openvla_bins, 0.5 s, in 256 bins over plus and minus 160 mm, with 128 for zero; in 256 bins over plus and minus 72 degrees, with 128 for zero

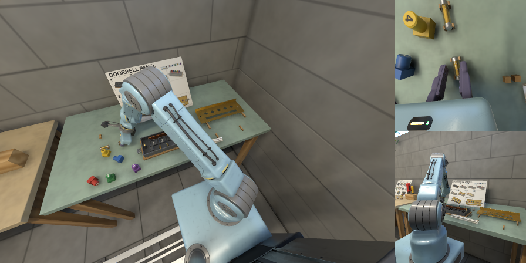R -409 46 716, -54 66 52, -37 -74 56, 24. Base. Camera 613, 0 -61 -79

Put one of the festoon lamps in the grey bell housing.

128 128 128 128 127 129 4 128 128 128
